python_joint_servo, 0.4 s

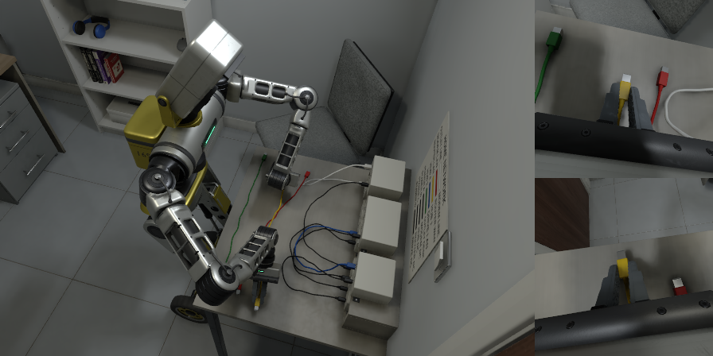R joints 77 40 -120 111 -126 99 -13, 348 -296 40, 7 -64 -77, -100 -10 0, 14. L joints 80 19 -127 107 -110 101 6, 316 217 38, 4 71 -71, 100 -5 0, 14. Torso joints 424. Base. Camera 493 -754 1285, -16 59 -79, 96 28 1
right.servo_j([1.337, 0.705, -2.087, 1.945, -2.202, 1.722, -0.220])
right.gripper.move(0.014)
left.servo_j([1.390, 0.328, -2.222, 1.874, -1.928, 1.755, 0.101])
left.gripper.move(0.014)
torso.move(0.424)
base.move(0.000, 0.000, 0.000)

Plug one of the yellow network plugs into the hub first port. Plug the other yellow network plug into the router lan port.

right.servo_j([1.464, 0.647, -2.054, 2.076, -2.191, 1.794, -0.362])
right.gripper.move(0.000)
left.servo_j([1.539, 0.321, -2.208, 2.015, -1.958, 1.796, -0.059])
left.gripper.move(0.000)
